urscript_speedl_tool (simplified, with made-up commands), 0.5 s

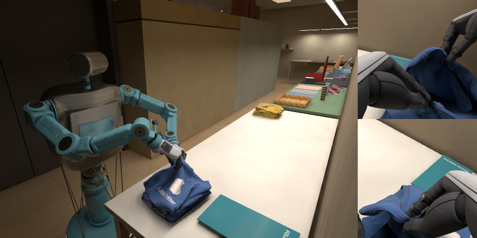R -21 468 742, 12 91 39, 89 8 -46, 1, tips 15 36 126, 22 52 126, 1 53 126. L -35 534 826, -34 42 -84, -85 25 47, 0, tips 13 -45 125, 22 -47 125, 6 -52 126. Base. Camera 1413, 0 34 94, 100 1 0

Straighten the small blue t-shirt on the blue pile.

right: speedl(in_tool([0.000, 0.000, 0.000, 0.00, 0.00, 0.00]), a=5)
right: rq_move(255)
right: set_thumb([0.000, 0.000, 0.000])
right: set_index([0.000, 0.000, 0.000])
right: set_middle([0.000, 0.000, 0.000])
left: speedl(in_tool([-0.014, -0.041, 0.016, 0.12, 0.01, -0.53]), a=5)
left: rq_move(255)
left: set_thumb([0.000, 0.000, 0.000])
left: set_index([0.000, 0.000, 0.000])
left: set_middle([0.000, 0.000, 0.000])
set_base([0.000, 0.000, 0.000])
